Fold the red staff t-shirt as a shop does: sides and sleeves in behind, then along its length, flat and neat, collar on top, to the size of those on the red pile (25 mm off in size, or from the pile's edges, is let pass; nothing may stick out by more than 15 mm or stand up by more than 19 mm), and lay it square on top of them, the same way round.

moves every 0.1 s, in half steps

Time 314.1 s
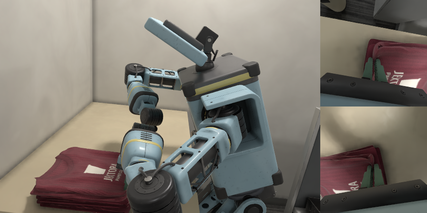C518 R486637470479598502598521493006e471556537 L482636425484599502402484514008e503581348

L503500499
hold
hold
L500500500
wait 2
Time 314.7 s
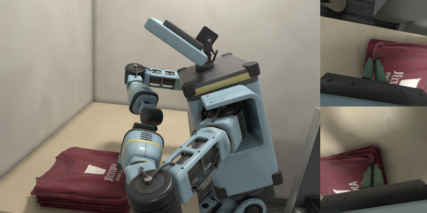C518 R486637470479598501598521493005e471556538 L482636425484599502402484514008e503581348

R506500499501502498529 L503500499499500497526
R508500498501502496500e499494497 L504498501499500494500
R508498498499500494500 L506498499500502493500
R506498499 L506498499498504492500
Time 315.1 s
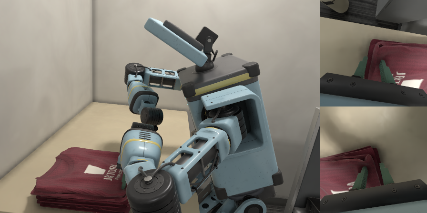C518 R487636470482598501598518493034e471556537 L483636425488599501402488515034e502581348

R504498501499500497500
hold
hold
hold
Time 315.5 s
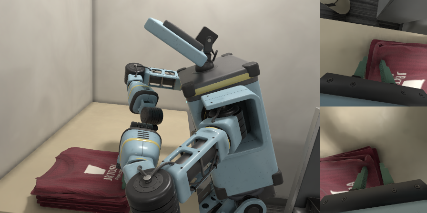C518 R488636470483599501598517492034e471556538 L484635425490599501402490516034e502581349

R500478500499500494500 L502478501499502497500e494482501
R501456498498500489500 L502458501499502494500e490472500
R497448498500500490500 L498448499501502496500e493470500
R495452497 L496452495501502496500
